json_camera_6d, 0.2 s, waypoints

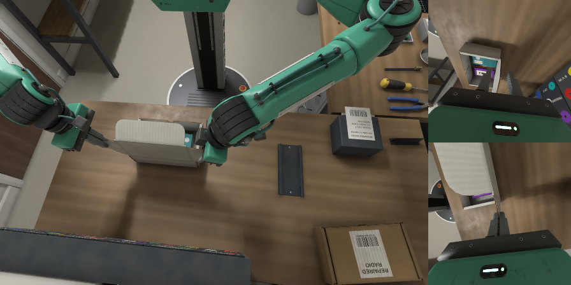R -309 0 660, 36 39 85, -15 92 -36, 2. L -26 26 635, -32 33 89, -10 92 -38, 35. Base. Camera 752, -5 -39 -92
{"right": {"position": [-0.309, 0.000, 0.660], "rotation": [0.921, -0.001, -0.389, -0.151, 0.920, -0.361], "gripper": 0.002}, "left": {"position": [-0.026, 0.026, 0.635], "rotation": [0.942, 0.211, 0.259, -0.103, 0.921, -0.377], "gripper": 0.035}, "base": [0.000, 0.000, 0.000]}

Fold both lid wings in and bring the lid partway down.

{"right": {"position": [-0.309, 0.001, 0.661], "rotation": [0.921, -0.001, -0.390, -0.151, 0.921, -0.359], "gripper": 0.000}, "left": {"position": [-0.026, 0.026, 0.635], "rotation": [0.942, 0.211, 0.260, -0.103, 0.921, -0.376], "gripper": 0.000}, "base": [0.000, 0.000, 0.000]}
